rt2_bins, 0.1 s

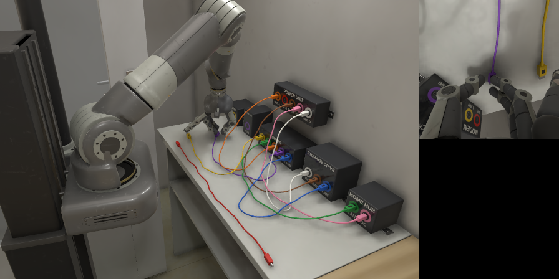R 471 485 37, 7 19 -98, -92 38 1, 10, tips 0 -21 176, 30 126 155, 0 13 178, -30 11 178. Camera 123 -699 648, 22 85 -47, 97 -25 0

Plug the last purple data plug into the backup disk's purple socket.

0 130 128 127 128 128 128 239 128 128 128 128 128 128 128 128 128 128 128 128
